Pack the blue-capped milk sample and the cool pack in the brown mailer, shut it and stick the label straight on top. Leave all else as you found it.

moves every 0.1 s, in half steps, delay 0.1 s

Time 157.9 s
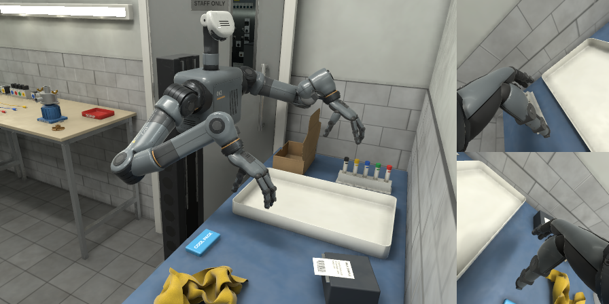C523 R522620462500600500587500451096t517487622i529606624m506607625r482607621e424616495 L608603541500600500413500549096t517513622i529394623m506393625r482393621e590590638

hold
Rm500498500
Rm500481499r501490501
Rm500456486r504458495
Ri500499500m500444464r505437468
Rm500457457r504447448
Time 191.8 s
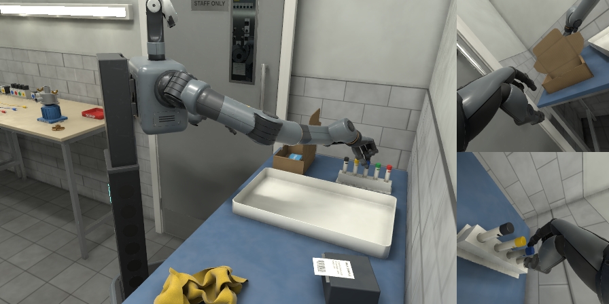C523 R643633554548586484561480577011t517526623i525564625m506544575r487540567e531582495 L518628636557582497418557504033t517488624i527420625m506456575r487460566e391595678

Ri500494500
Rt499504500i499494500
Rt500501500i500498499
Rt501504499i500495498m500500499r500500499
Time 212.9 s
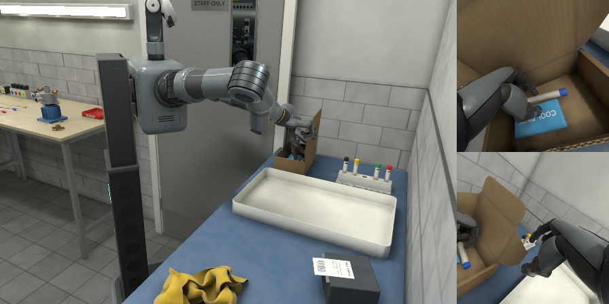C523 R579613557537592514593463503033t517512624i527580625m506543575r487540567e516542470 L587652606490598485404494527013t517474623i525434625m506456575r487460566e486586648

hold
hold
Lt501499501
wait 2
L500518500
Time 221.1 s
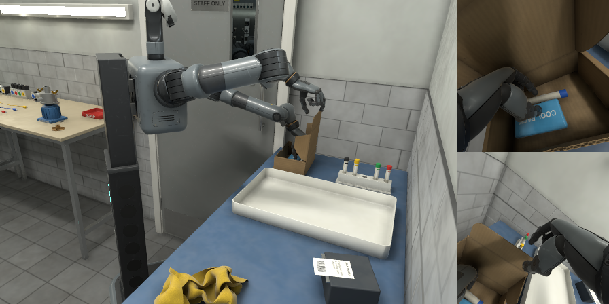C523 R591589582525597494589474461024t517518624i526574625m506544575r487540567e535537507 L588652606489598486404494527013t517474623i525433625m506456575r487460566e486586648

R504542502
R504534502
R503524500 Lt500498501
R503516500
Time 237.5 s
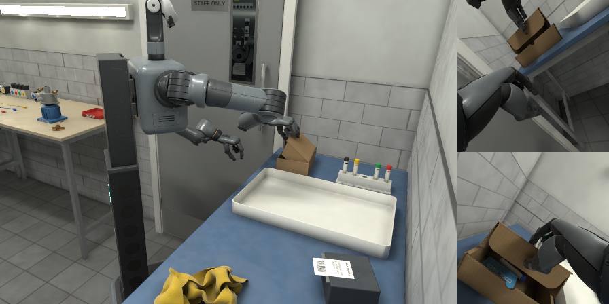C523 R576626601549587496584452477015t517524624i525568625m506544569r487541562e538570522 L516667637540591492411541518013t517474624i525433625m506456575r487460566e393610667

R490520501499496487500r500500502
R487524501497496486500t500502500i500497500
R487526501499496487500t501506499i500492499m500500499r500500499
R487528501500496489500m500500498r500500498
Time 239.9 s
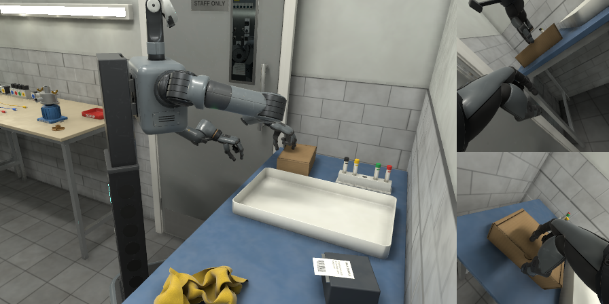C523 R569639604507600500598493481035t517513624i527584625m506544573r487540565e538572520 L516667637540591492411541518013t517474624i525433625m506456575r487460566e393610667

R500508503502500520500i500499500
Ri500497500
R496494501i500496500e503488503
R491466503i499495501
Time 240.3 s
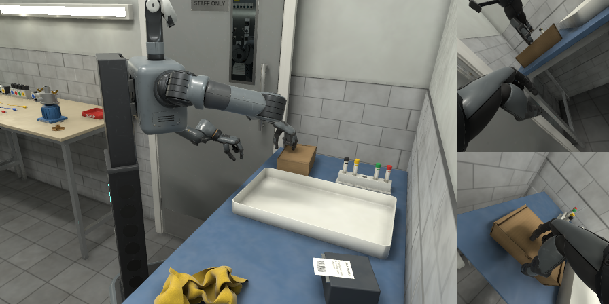C523 R568639604497600501598504481036t517512624i527586624m506544575r487541566e538572519 L516667637540591492411541518013t517474624i525433625m506456575r487460566e393610667

R491438505499500501500i500496501
R490428504
R491448503
hold
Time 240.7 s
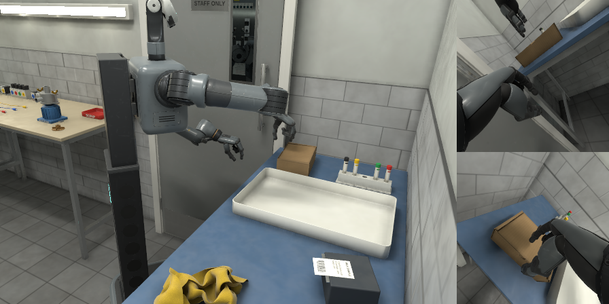C523 R566627605496600500598504481033t517512624i527580625m506544575r487541566e539567519 L516667637540591492411541518013t517474624i525433625m506456575r487460566e393610667

R501498499
hold
hold
Rt500499500i500502500m500500502
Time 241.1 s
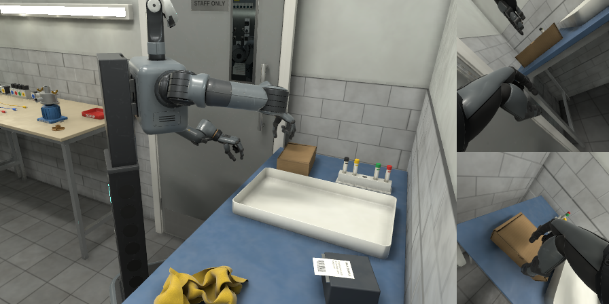C523 R566626605495600500598505481033t517512624i527580625m506544575r487541566e539566519 L517667637540591492411541518013t517474624i525433625m506456575r487460566e393610667

Rt500493500i501510501m500502515
Rt500484500i501515501m500517537
Rt500479499i502521499m500548546
R499500501t500481497m500559533
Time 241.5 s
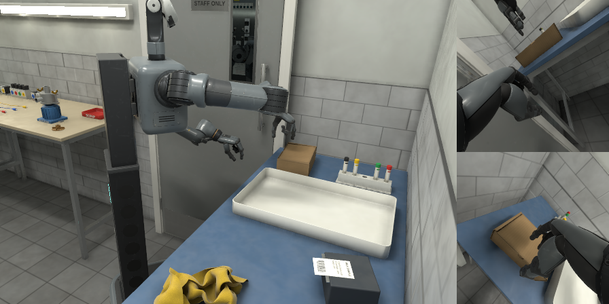C523 R566626605495600500598505481053t517502624i528592626m506550601r487541566e539566519 L517667637540591492411541518013t517474624i525433625m506456575r487460566e393610667

Ri501511497m500542513
Rt500495499m500523501
Rm500509500
Rm500506500
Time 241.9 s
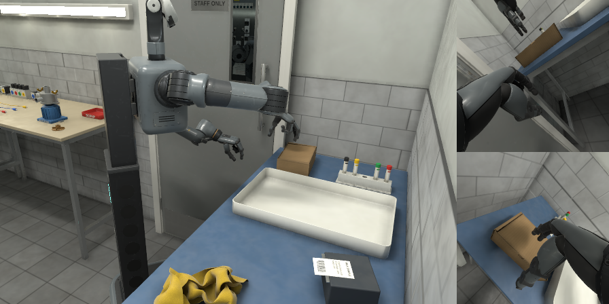C523 R566626605495600500598505481096t517487622i529606623m506603625r487541566e539566519 L516667637540591492411541518013t517474624i525433625m506456575r487460566e393610667

Rt500501500i500496501m500499499
R503500494500498497500t500506502i499488502m500492500 L501494499500498500500
R507500485500496494500t500511502i498484501m500488500 L506482497500494500500
R516500468502492490500t500516501i499487500m500487500 L514464495499488501500
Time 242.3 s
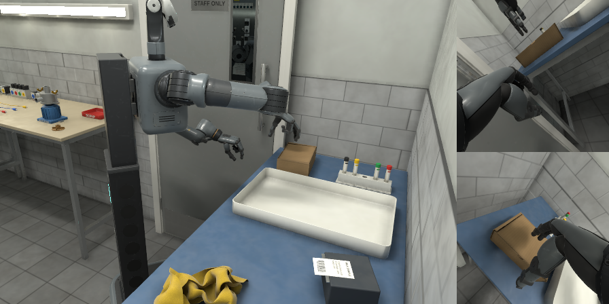C523 R566626604497600500598503482094t517490623i528599625m506601624r487541566e539566518 L517666637540591492410541517013t517474624i525433625m506456575r487460566e393610667

R522500451502488484500t500513500i499489500m500488500e496486443 L523444492499482501500
R530500433502484479500t500510500i499488500m500488500 L531424487501474501500
R536498422502480473500t500510500i499487500m500488500 L537410484501470501500e536524491
R540500415502478470500t500514500i499488500m500488500 L541402485501468501500
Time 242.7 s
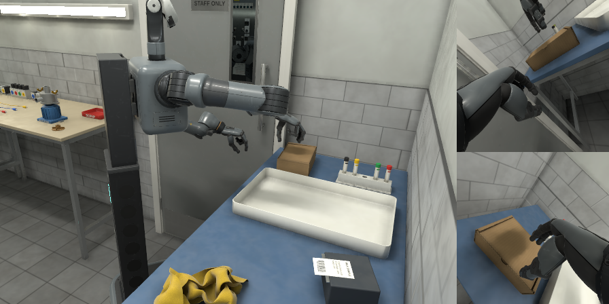C523 R572626593510599502599490492062t517506624i527582625m506586625r487541566e538564507 L522652635540592498408540502013t517474624i525433625m506456575r487460566e395613666

R539500416503480472500i499488500m500488500 L540404487500468503500
R539500419503480472500t500510500i499490500m500488500 L538404488500468503500
R540500420503478472500t500509500i499495500m500493500e458482418 L537408487501468504500
R540502417502478470500t500509500i500497500m500495500e452480424 L536412488500470503500
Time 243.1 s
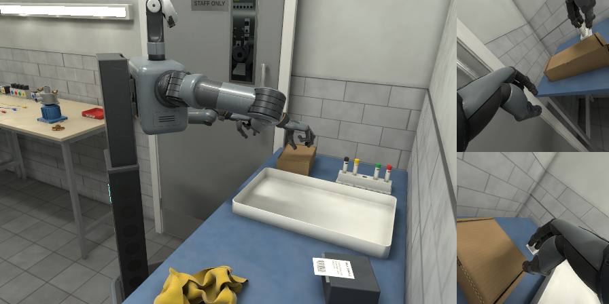C523 R581625577528596506596471505037t517518624i526570625m506573625r487541566e531561486 L530634633538592506409539483013t517474624i525433625m506456575r487460566e409620663

R539500416502480470500t500501500i500497500e448486431 L531424489501476501500
R539500416503480472500t500499500i500499500m500499500e448488439 L523444492501482501500
R540502417503478472500t500500499i500499500e450488448 L514466495501488501500
R540500417502478470500t501508498i500497499m500497499r500500499e454486455 L507482499
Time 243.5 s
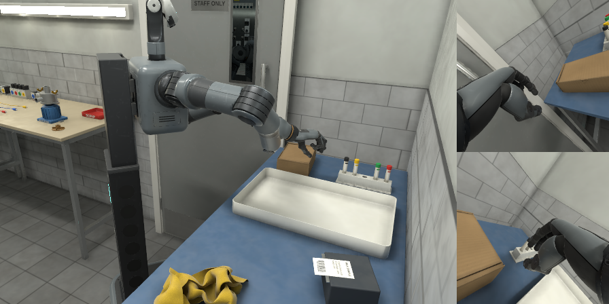C523 R591625557549586515584449520028t517523624i525566625m506568625r487541566e520558471 L537617631535593513414537466013t517474624i525433625m506456575r487460566e428624657

R539502416502478470500t500504500i500501500m500498500r500500501e461488465 L500494500500498500500
R536502424503480475500t500504499i500498499m500498499r500499500
R533502433503482477500t499497501i500502500m500500501r500500501 L500502500
R525502451503486483500t500499500m500501500
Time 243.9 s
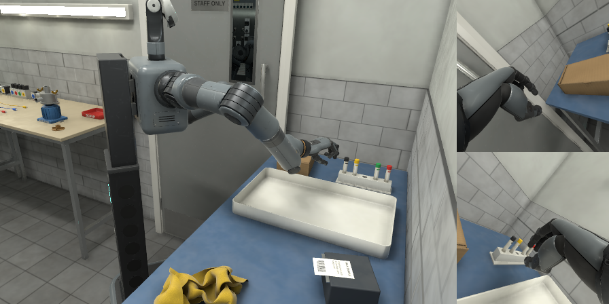C523 R600625540562574525567433531021t517528623i525565624m506566624r487540567e511555463 L537615631535593514414537464013t517474624i525433625m506456575r487460566e432624656

R516500471502492490500t500499501m500501501
R507498487500496494500
R502498496
hold
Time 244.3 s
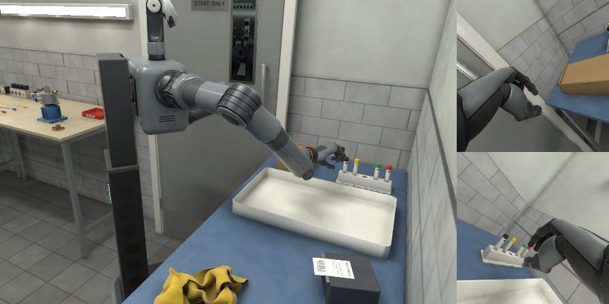C523 R603625534566569529560428534023t517527624i525566624m506567625r487540567e510555462 L537615631535593514414537464013t517474624i525433625m506456575r487460566e432624656

hold
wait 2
R500498503 L499500501
L497498503
R499498501
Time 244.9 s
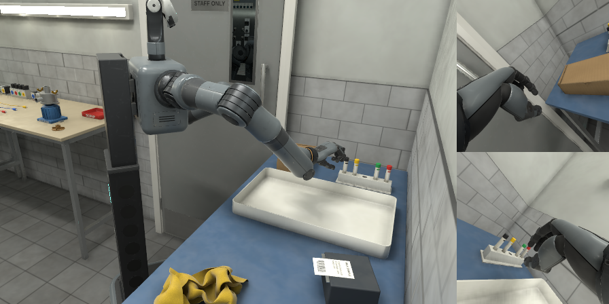C523 R603625534566569529560428534023t517527624i525566624m506567625r487540567e510555462 L537615631535593514414537464013t517474624i525433625m506456575r487460566e431624656

hold
hold
hold
B495500494
B483500480
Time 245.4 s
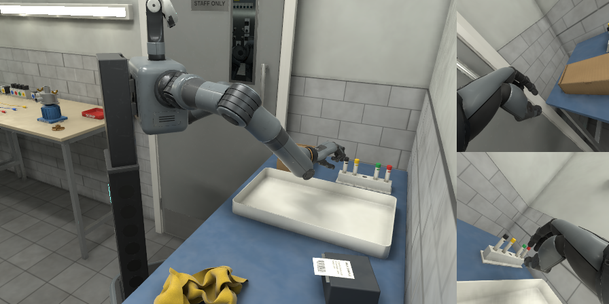C523 R603625534566569529560428534023t517527624i525566624m506567625r487540567e510555462 L537615631535593514414537464013t517474624i525433625m506456575r487460566e431624656

L497498497 B468501462
R489494491 B455502446
R486492488 L487492490 B447503437
R490494493 L492494494 B443504434
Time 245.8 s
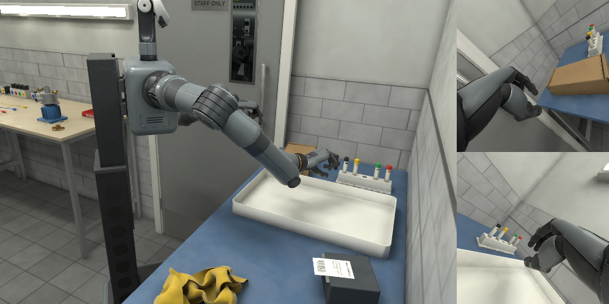C523 R589626513568570522564429528023t517527624i525566624m506567625r487540567e488555450 L533616616535593510411537473013t517474624i525433625m506456575r487460566e429624651

B444503437
B449503444
B458502455
R504502504 B471501469
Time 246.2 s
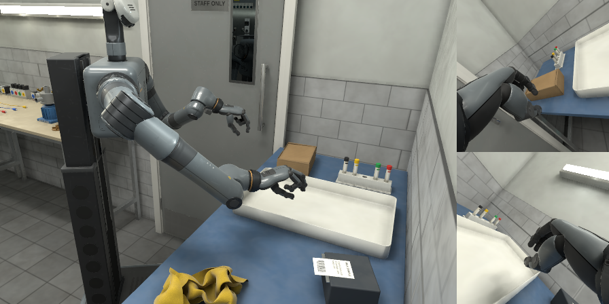C523 R556625478571569510567428517023t517527624i525566624m506567625r487540567e442555433 L518615589537593504408538489013t517474624i525433625m506456575r487460566e424624641

B487500487
R511504506 L508506506 B498500491
B502500479
R506504500 L507504502 B502500465
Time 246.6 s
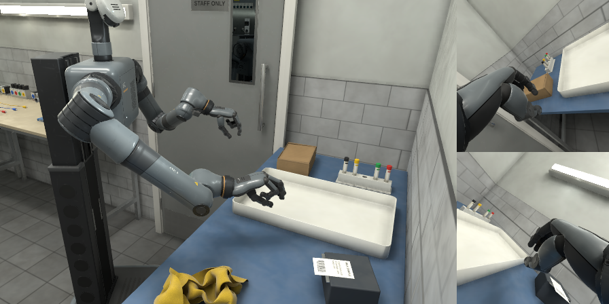C523 R538624464572569504568428511023t517527624i525566624m506567625r487540567e426555429 L510615578538593501407538496013t517474624i525433625m506456575r487460566e421624639

B501500463
B500500478
R497498500 B506500489
R505500509 L504502507 B520500485
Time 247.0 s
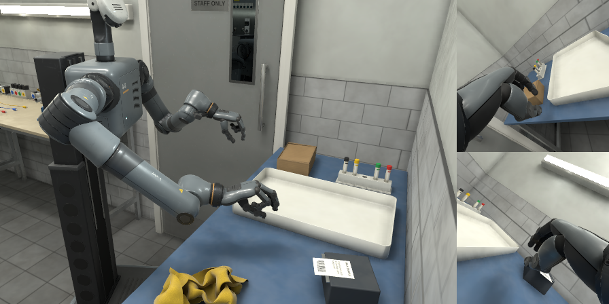C523 R530625449572569498569428505023t517527624i525566624m506567625r487540567e416555426 L513615565537593498407537505013t517474624i525433625m506456575r487460566e429624635

R510502507 B536499469
B548498455
L509504489 B553498450
B551498453
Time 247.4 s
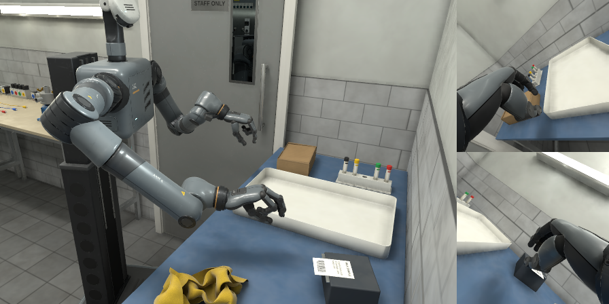C523 R536624439572569491569428500023t517527624i525566624m506567625r487540567e419555422 L527615556537593494408538512013t517474624i525433625m506456575r487460566e449624630

B544498459
B532499470
B516500486
R496496504 L494496506
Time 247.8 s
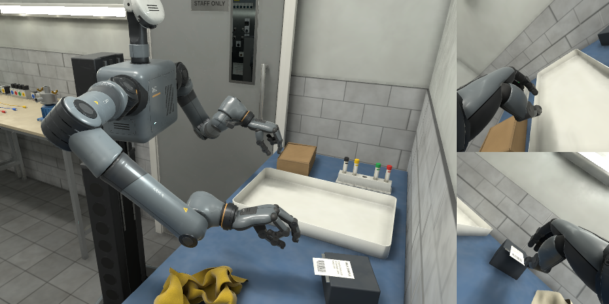C523 R540625418570570484569428491023t517527624i525566624m506567625r487540567e421555417 L545616535536593490410537523013t517474624i525433625m506456575r487460566e478624619

hold
L493496504
hold
hold
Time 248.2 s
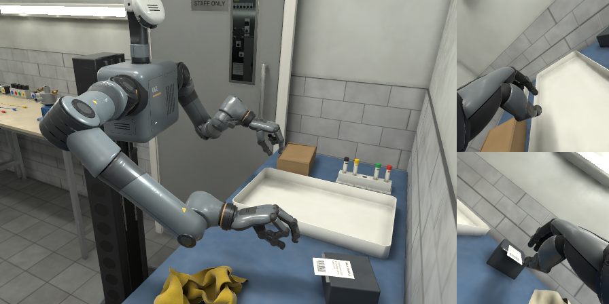C523 R539624417570569483569428490023t517527624i525566624m506567625r487540567e422555416 L546615534536593490410538524013t517474624i525433625m506456575r487460566e478624618

hold
hold
hold
hold
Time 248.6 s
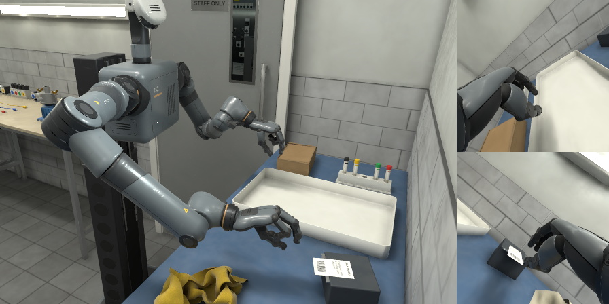C523 R540625417570569483569428490023t517527624i525566624m506567625r487540567e422555416 L547615534536593490410537524013t517474624i525433625m506456575r487460566e478624619

R506506500
R511514497
R520526495
R527536496
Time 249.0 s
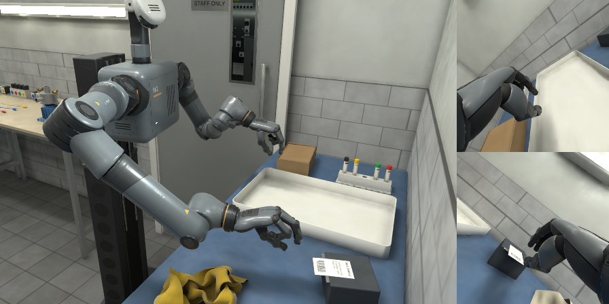C523 R541626417570569483569428490023t517527624i525566624m506567625r487540567e423557416 L547615534536593490410537524013t517474624i525433625m506456575r487460566e478624619

R534544495
R540548492
R540544492
R535534494
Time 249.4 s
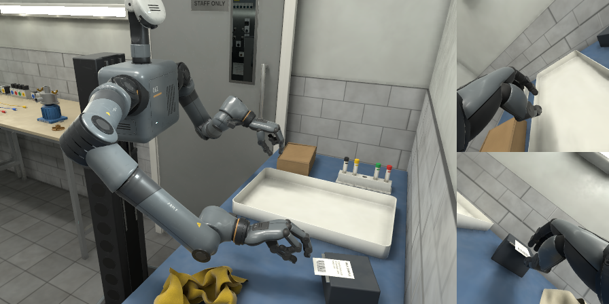C523 R549635415570569483569428491023t517527624i525566624m506567625r487540567e431565417 L546615534536593490410537524013t517474624i525433625m506456575r487460566e478624618

R530518496
R526504498
R520498498
R517496498
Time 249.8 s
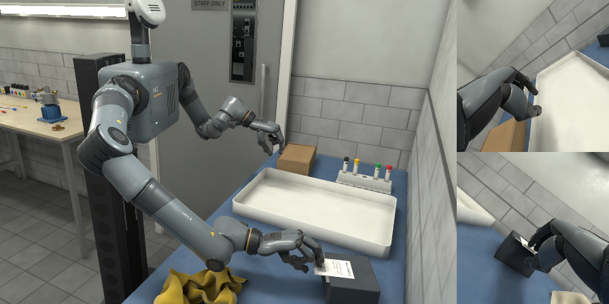C523 R556640414570569483569428491023t517527624i525566624m506567625r487540567e437571419 L547615534536593490410537524013t517474624i525433625m506456575r487460566e478624618

R513498499
R509498497
hold
hold
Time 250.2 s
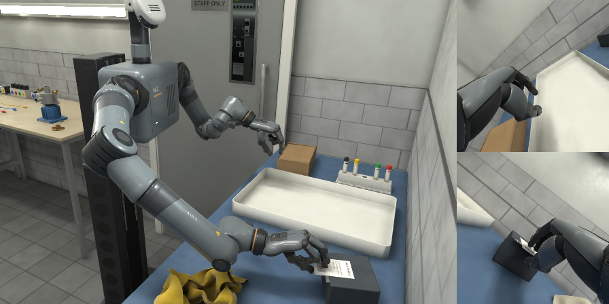C523 R559640414570569483569428490023t517527624i525566624m506567625r487540567e439572419 L547615534536593490410537524013t517474624i525433625m506456575r487460566e478624618

hold
R500498500t500505500i500497501m500494500
hold
R500496500t500505500i500496500m500494499
Rt500505500i499493500m500494500
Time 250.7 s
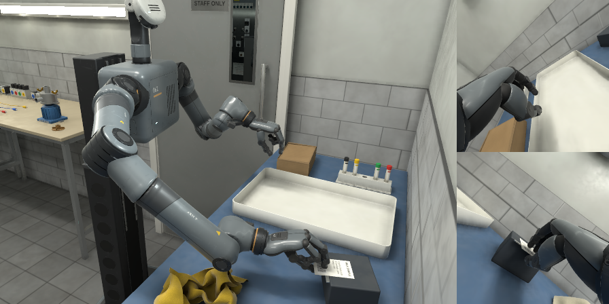C523 R559639414570569483569428491016t517531624i525564625m506562625r487540567e439572419 L547615534536593490410537524013t517474624i525433625m506456575r487460566e478624618

Rt500504500i499493500m500494500
Rt500504500i499494500m500495500
Rt500505500i499493500m500494500
Rt500505500i499494499m500499499
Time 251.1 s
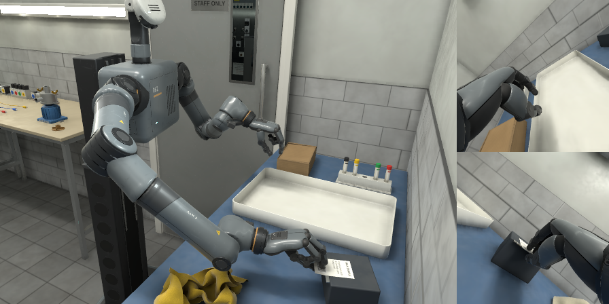C523 R559639414570569483569428491006t517535624i524557625m506557625r487540567e439571419 L546615534536593490410537524013t517474624i525433625m506456575r487460566e478624618

Rt500506500i500498499
Rt500506498i500495498m500496498r500500499
Rt501508497i499494498m500495498r500500497
R503502500i499493498m500494498
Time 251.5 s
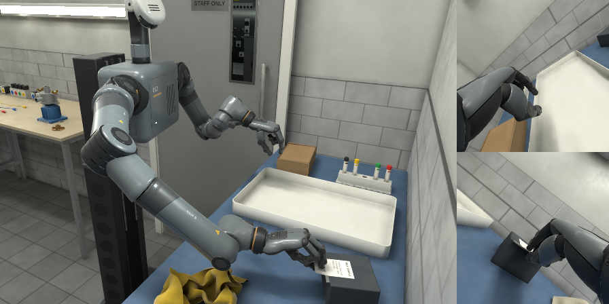C523 R558639414570569483569428491003t517537625i524557625m506556625r487541567e439571419 L546615534536593490410537524013t517474624i525433625m506456575r487460566e478624618

R500504500501500501500r500500497
Rt501506498i499493497r500500497
Rt501507498m500495498r500500497
Rt501508497i499493497r500500497
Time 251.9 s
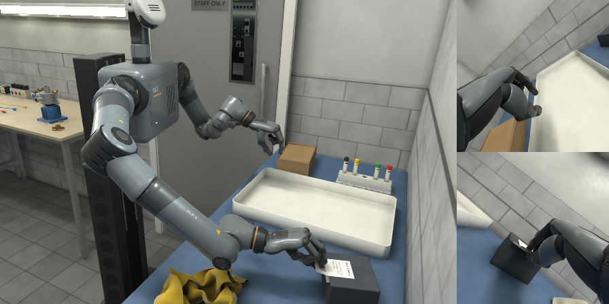C523 R559638414570569483568428490000t517538623i524555625m506555625r487541563e439571419 L546615534536593490410537524013t517474624i525433625m506456575r487460566e478624618

Rt501509497i499492497m500494497r500500497 L501500499t500497500i500504500
R499504501 L504500490501502501500t500495500i499506500
R499502501t502510497i499491497m500493497r500501498 L510498476501508501500t500495500i499506500
R496496501r500501498 L519496457503514503500t500495500i499507500
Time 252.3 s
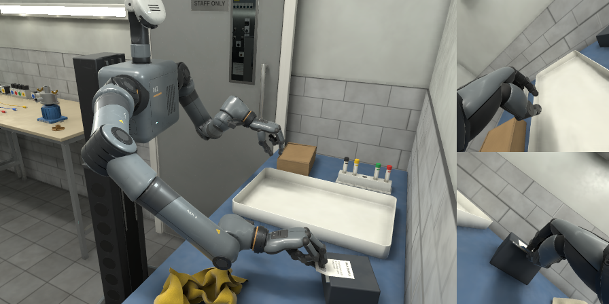C523 R559638414570569483568428490000t517540623i524555625m506554624r487541559e439571419 L547615533535593490410537525007t517471624i525437625m506456575r487460566e479624618

R491490503 L528496437504518507500t500495500i499507500
R482486504r500501498 L536494419505524509500t500495500i499507500
R469480505e479474492 L540492406505528509500t500495500i499507499
R465478503 L542492405505528509500t500495500
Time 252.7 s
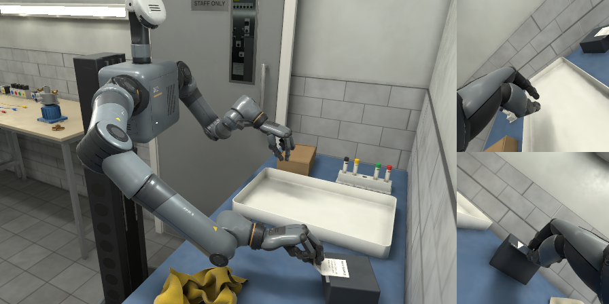C523 R557636414570569483569428490000t517540623i524553625m506553624r487542557e437569418 L553615520530595489413532538000t517466624i524444626m506456575r487460566e489621609

R463478505 L545492402507530510500t500495500
R462480506 L546494403507530510500t500495500
R462476506 L544494405504530510500t501496498i500505498
R462460506 L543494403504530510500t502487495i499515494m500500498r500500498
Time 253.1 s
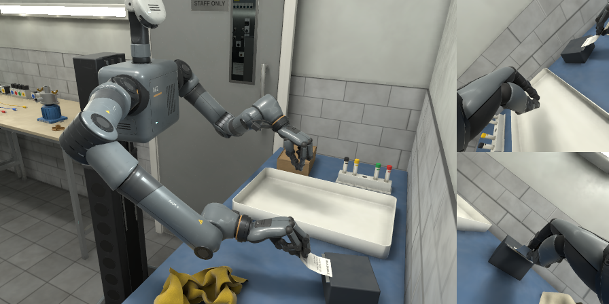C523 R548631415570569483569428490000t517540623i524553625m506553624r486542557e430563417 L564613496518598489423521560000t517461624i524448625m506456575r487460566e502611593

R464444509 L542494402505530509500t502484493i499518492m500500497r500500497e550422430
R477444528499508496500 L543494400505530509500t501492497i499508497m500500497e554398435
R492454547499518493500 L544494405505528509500t501498499i500502499m500500497r500500497e540390423
R507472562497528491500 L543494415504524507500m500500497r500500497e513402410
